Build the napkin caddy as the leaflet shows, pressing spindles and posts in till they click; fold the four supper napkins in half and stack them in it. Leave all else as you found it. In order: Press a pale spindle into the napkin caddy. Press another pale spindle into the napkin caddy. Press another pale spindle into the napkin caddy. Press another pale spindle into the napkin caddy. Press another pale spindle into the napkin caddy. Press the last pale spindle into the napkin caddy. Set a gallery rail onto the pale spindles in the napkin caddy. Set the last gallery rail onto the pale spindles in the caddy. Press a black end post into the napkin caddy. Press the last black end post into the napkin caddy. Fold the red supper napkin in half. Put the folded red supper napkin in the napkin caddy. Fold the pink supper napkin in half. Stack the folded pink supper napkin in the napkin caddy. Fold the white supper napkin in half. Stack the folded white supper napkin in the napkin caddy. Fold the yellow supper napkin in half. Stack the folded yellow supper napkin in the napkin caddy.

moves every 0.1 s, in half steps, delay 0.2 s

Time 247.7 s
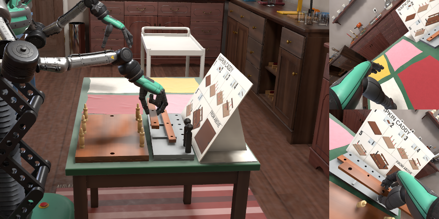C520 R491632610501600500599499512018t515531624i523565625m507564625r490542556l478542551e405581554 L450604734500600500401500489096t515512623i521394624m504394625r487393622l472396602e361600754

R468506521501496502500
R474508515
R487510509
R496514506
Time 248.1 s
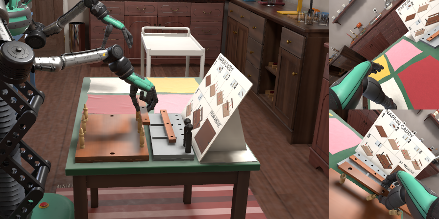C520 R484632614501600500599499514018t515531624i523565625m507564625r490542556l478542551e403581553 L450604734500600500401500489096t515512623i521394624m504394625r487393622l472396602e361600754

hold
hold
hold
hold
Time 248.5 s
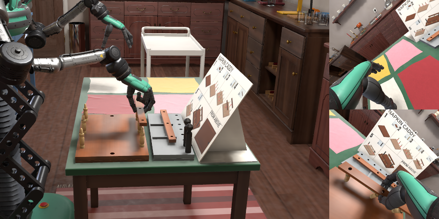C520 R482634616500600500599500514018t515531624i523565625m507564625r490542556l478542551e402581553 L450604734500600500401500489096t515512623i521394624m504394625r487393622l472396602e361600754

hold
R505506497502500499500
R505508497504500500500
R504510498
R504510500503502501500
hold
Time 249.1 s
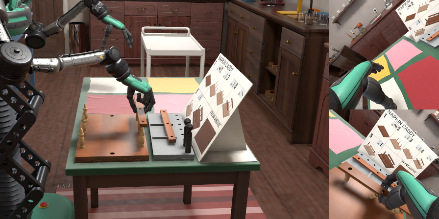C520 R482634615500600502599499514018t515531624i523565625m507564625r490542556l478542551e401581552 L450604734500600500401500489096t515512623i521394624m504394625r487393622l472396602e361600754

R504504500
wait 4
R506506499t503525490i499486495m498486494r500501499
R506508499
R504510500
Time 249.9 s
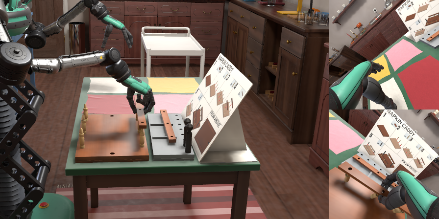C520 R482635615500600503599499513018t515531624i524565625m507564625r490542556l478542551e401581552 L450604734500600500401500489096t515512623i521394624m504394625r487393622l472396602e361600754

R504512500
R504512500
R504510498
R505510497
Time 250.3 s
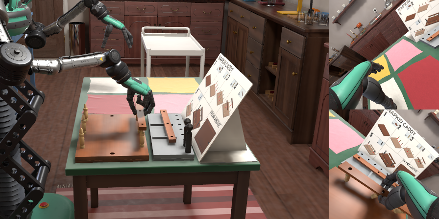C520 R482636615500600503599499513018t515531624i524564625m505564625r490543556l478542551e401582553 L450604734500600500401500489096t515512623i521394624m504394625r487393622l472396602e361600754

R505512497
R504512500
R504510500e486482476
R506510499
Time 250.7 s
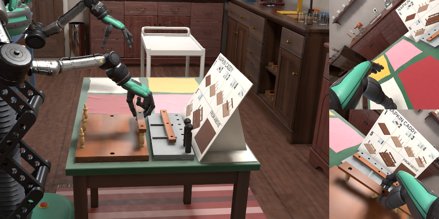C520 R482638615500600503599500513018t515531624i524564625m505564625r490543556l478542551e400582553 L450604734500600500401500489096t515512623i521394624m504394625r487393622l472396602e361600754

R506510499
R504512500
R504512500
R504510500501500502500
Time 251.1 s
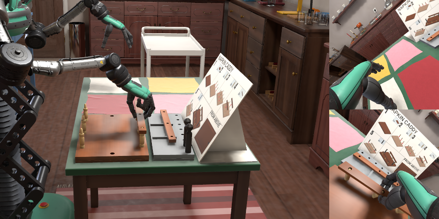C520 R482639615500600503599499513018t515531624i524564625m505564625r490543556l478542551e401582553 L450604734500600500401500489096t515512623i521394624m504394625r487393622l472396602e361600754

R504510500
R506510499
hold
R504506500
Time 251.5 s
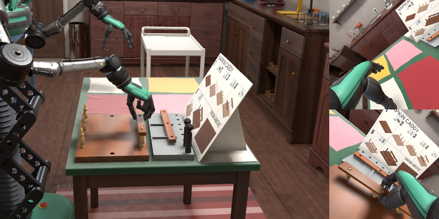C520 R482641615500600503599500513018t515531624i524564625m505564625r490543556l478542551e401582553 L450604734500600500401500489096t515512623i521394624m504394625r487393622l472396602e361600754

hold
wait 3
R504510498
R504512498
R504514498500500500500
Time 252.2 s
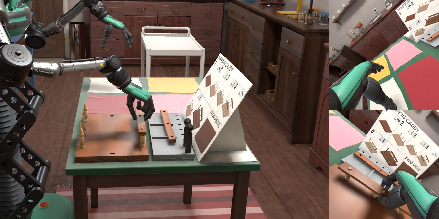C520 R482641615500600503599500513018t515531624i524564625m505564625r490543556l478542551e401583553 L450604734500600500401500489096t515512623i521394624m504394625r487393622l472396602e361600754

R504516500
R504516498i497486495m500488495
R504518498
hold
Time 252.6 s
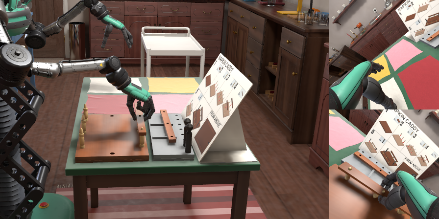C520 R482641615501600503599499514018t515530624i523563625m506563624r490543556l478542551e401583553 L449604734500600500401500489096t515512623i521394624m504394625r487393622l472396602e361600754

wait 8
R504510500t501514496i499493498m500494498
R504514498t499500500i500499500m500499500
Rt500499500i500501500m500501500
R504512498t500499500i500502500m500502500
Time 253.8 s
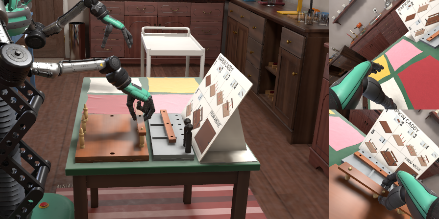C520 R482641616500600503599499514019t515529624i523564625m506563624r490543556l478542551e401583553 L449604734500600500401500489096t515512623i521394624m504394625r487393622l472396602e361600754

Rt500499500i500502500m500502500
Rt500498500i500503500m500503500
Rt500492499i500507500m500507500r500500503l500499503
Rt500493500r500499503
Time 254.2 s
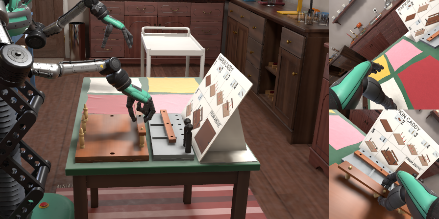C520 R482643615500600503599500514024t515527624i523567625m506566625r490543556l478542551e401583553 L450604734500600500401500489096t515512623i521394624m504394625r487393622l472396602e361600754

Ri501504500r500498507l501498506
R504502500m500502501r500499504l500499503
R504494500r500500504l500500503
R506484499t501501500r500500502l500500502
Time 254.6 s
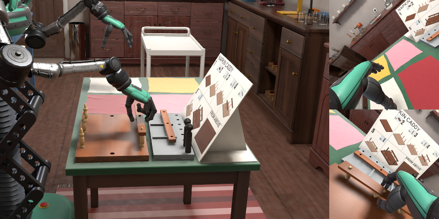C520 R482642615500600503599500514037t514520624i524573625m506572625r490541562l478540556e401583553 L450604734500600500401500489096t515512623i521394624m504394625r487393622l472396602e361600754

R507468501498500501500i500500501r500500502
R513460503r500500502
R530464510498502501500l501500501
R549478518498504501500r500499501
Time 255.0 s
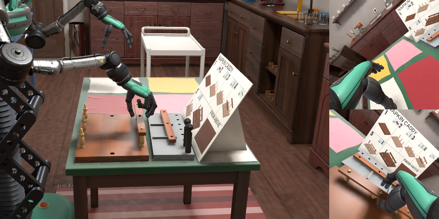C520 R482637616500600502599500514037t515521624i524573625m506573625r490541564l478540558e401582553 L450604734500600500401500489096t515512623i521394624m504394625r487393622l472396602e361600754

R562490525r500499501
R565502526497502499500l500499501
R565512526
R564520524497502499500
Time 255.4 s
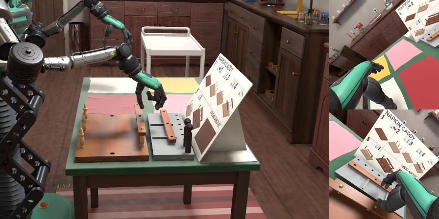C520 R492632620499600501599500512037t515521624i524573626m506573625r490540566l479540559e408583559 L450604734500600500401500489096t515512623i521394624m504394625r487393622l472396602e361600754

R556534521
R548546519
R536552513
R526550507
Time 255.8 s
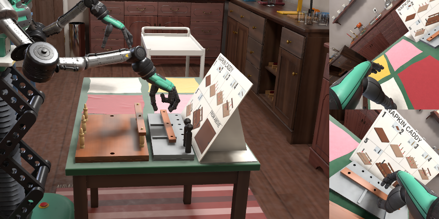C520 R504638625499600500599501511037t515521624i524573626m506573625r490540566l478539560e417585573 L450604734500600500401500489096t515512623i521394624m504394625r487393622l472396602e361600754

R514540502
R507528501
R505518502
hold
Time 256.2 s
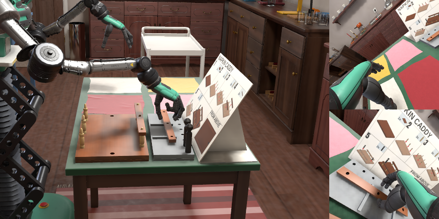C520 R507645626499600500599501511037t515521624i524573626m506573625r490540566l478539560e418587576 L450604734500600500401500489096t515512623i521394624m504394625r487393622l472396602e361600754

hold
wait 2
R506508499
R506510499
R508514498
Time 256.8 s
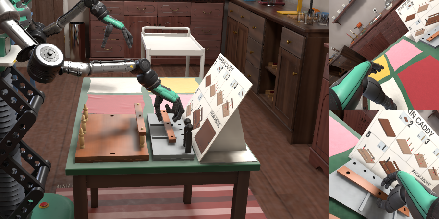C520 R507646626500600500599500511037t515521624i524573626m506573625r490540566l478539560e417587577 L450604734500600500401500489096t515512623i521394624m504394625r487393622l472396602e361600754

R507516501
R507518501
R507518501
R506518499
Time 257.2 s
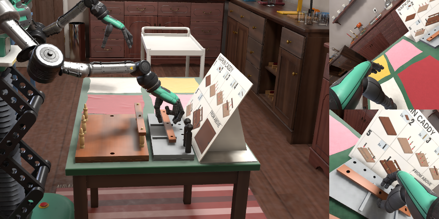C520 R507648626500600500599500511037t515521624i524573626m506573625r490540566l478539560e417588578 L450604734500600500401500489096t515512623i521394624m504394625r487393622l472396602e361600754

R506518499
R507518501
R507516501e485498470
R507512501
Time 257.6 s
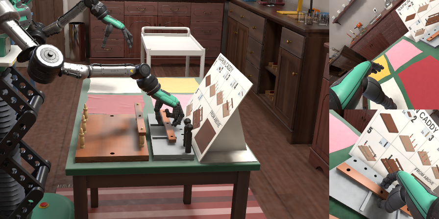C520 R507651626500600500599500511037t515521624i524573626m506573625r490540566l478539560e417588578 L450604734500600500401500489096t515512623i521394624m504394625r487393622l472396602e361600754

R507510501
hold
hold
hold
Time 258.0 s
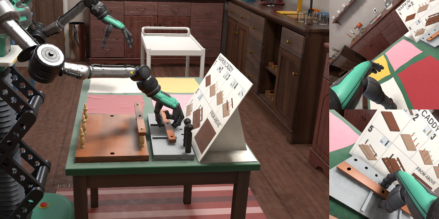C520 R507652626500600500599500511037t515521624i524573626m506573625r490540566l478539560e417588578 L450604734500600500401500489096t515512623i521394624m504394625r487393622l472396602e361600754

Rt500505500i500494500m500495500
hold
Ri500493500m500495500
Rt500504500i500493500m501495500
Rt500504500i500493500m501495500
Rt500504500i500493500m500494500
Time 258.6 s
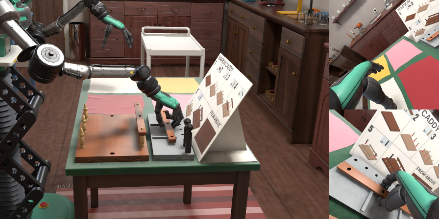C520 R507652626500600500599500511027t515525624i524566626m506568625r490540566l478539560e417588578 L450604734500600500401500489096t515512623i521394624m504394625r487393622l472396602e361600754

Rt500499500i500498499m500494500
R506506499t500501500i499497499m500499500
Rt501513497i499492498m500496498r500500499l501500499
Rt502524493i498488497m499492496r500500497l501500497
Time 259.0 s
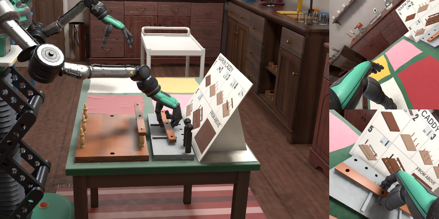C520 R507651626500600500599500511021t515525625i524561626m507562626r490540566l478539560e417588578 L450604734500600500401500489096t515512623i521394624m504394625r487393622l472396602e361600754

Rt503531488i497484494m499488494
Rt503530489r500500497l501500497
Ri497482493m499486493r500500497l501501497
hold
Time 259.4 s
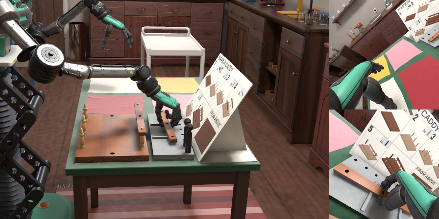C520 R507651626500600500599500511018t515528624i524561626m506562625r490540564l479539557e417588578 L450604734500600500401500489096t515512623i521394624m504394625r487393622l472396602e361600754

Rt504530489m499487494r500500497l500500498
Ri496483494r500501497l500500498
hold
hold
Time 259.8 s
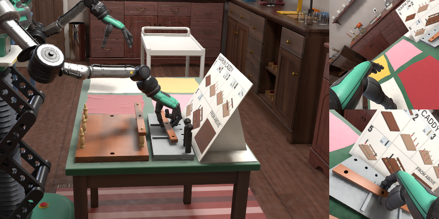C520 R507652626500600500599500511018t514528624i525560626m506562625r490540560l479540554e417588578 L450604734500600500401500489096t515512623i521394624m504394625r487393622l472396602e361600754

Rr500501498l500501499
hold
hold
Rr499501499l500501499
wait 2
R507502501
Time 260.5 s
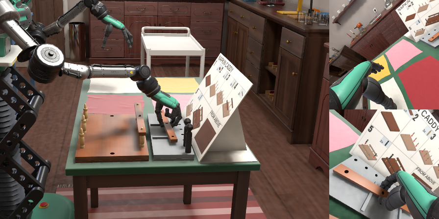C520 R507651626500600500599500511018t514528624i524560626m506561625r490542556l478541551e417588578 L450604734500600500401500489096t515512623i521394624m504394625r487393622l472396602e361600754

R507498501
R507490501
R507486501
R506484499
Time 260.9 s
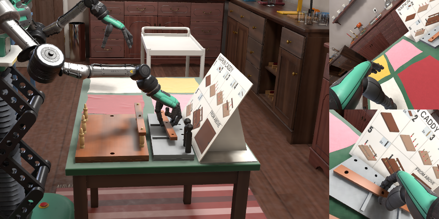C520 R507650626500600500599500511018t514528624i524560626m506561625r490542556l478541551e417588578 L450604734500600500401500489096t515512623i521394624m504394625r487393622l472396602e361600754

R506486499
R507490501
R507496501
hold
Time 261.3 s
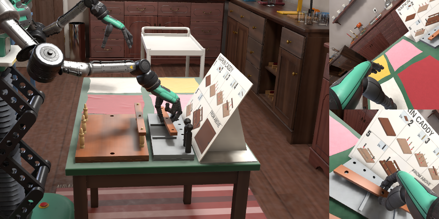C520 R507646626500600500599500511018t514528624i524560626m506561625r490542556l478541551e417587577 L450604734500600500401500489096t515512623i521394624m504394625r487393622l472396602e361600754

hold
hold
R504496500
R503484501
R500470500
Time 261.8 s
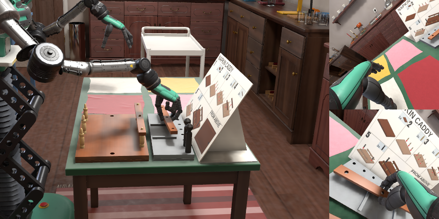C520 R507645626500600500599500511018t514528624i524560626m506561625r490542556l478541551e417586576 L450604734500600500401500489096t515512623i521394624m504394625r487393622l472396602e361600754

R497458499
R487452497
R475456495
R460474491
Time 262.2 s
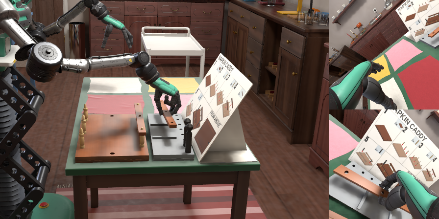C520 R505638626500600500599500511018t514528624i524560626m506561625r490542556l478541551e417585573 L450604734500600500401500489096t515512623i521394624m504394625r487393622l472396602e361600754

R449490488
R444500486501502502500e451488431
R444504486
R442506487
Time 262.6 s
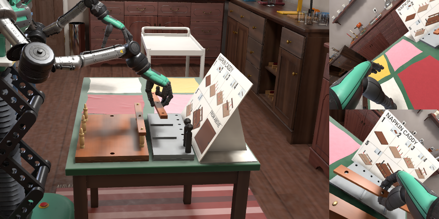C520 R496631624501600500599499511018t514528624i524560626m506561625r490542556l478541551e412584565 L450604734500600500401500489096t515512623i521394624m504394625r487393622l472396602e361600754

R442504487501502502500t505530489i497482493r500501499
R442504487
R442506487
R442506487500502500500
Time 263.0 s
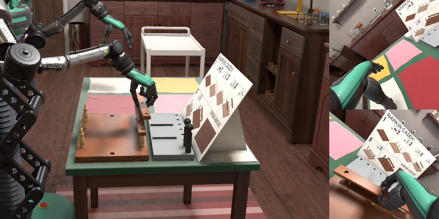C520 R483631621500600500600500510018t514528624i524560626m506561625r490542556l478541551e405583556 L450604734500600500401500489096t515512623i521394624m504394625r487393622l472396602e361600754

R444504486
R442504487499502503500
R442504487499502503500
R442504487
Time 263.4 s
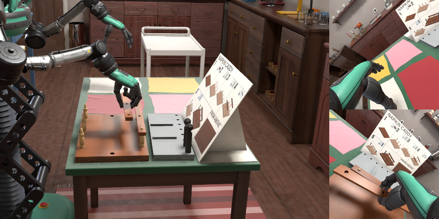C520 R467631618501600500600499508018t515528625i524560626m506561625r490543556l478541551e395579547 L450604734500600500401500489096t515512623i521394624m504394625r487393622l472396602e361600754

R442504487501502502500
R444504486
R444504486498502501500
R442508487498502501500
